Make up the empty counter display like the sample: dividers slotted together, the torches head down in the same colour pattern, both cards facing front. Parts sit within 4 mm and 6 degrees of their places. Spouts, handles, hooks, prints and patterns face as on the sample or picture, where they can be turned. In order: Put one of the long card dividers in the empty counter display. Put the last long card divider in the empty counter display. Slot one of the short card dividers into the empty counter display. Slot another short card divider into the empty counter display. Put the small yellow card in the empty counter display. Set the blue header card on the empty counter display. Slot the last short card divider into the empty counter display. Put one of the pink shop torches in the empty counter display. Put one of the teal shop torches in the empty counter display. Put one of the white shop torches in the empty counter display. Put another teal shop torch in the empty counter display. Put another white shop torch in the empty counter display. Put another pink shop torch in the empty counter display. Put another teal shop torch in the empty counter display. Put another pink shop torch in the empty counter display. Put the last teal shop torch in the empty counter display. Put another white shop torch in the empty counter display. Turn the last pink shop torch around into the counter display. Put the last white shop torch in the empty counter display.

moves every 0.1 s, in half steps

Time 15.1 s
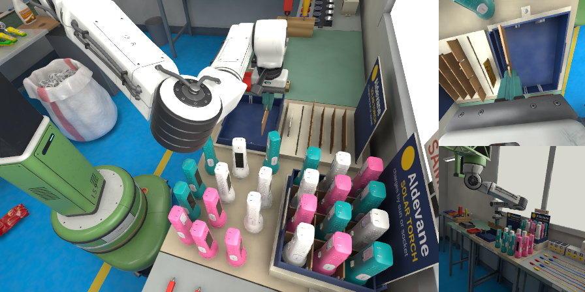C551 R523634392502600503405501531002e480564316

R459546514
R482536505
R496520501
hold
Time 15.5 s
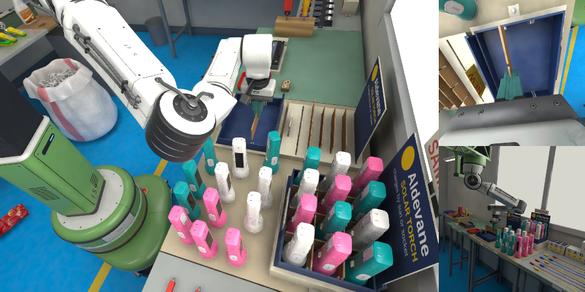C551 R517642394501600504405500531002e477569317

hold
hold
R502504499
R502510499
R502512499
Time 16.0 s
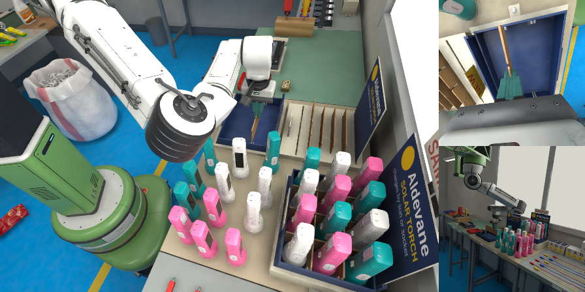C551 R518643394501600504405500531002e477570317

R500510500
R500506500
R499504498
R499502498498500501500
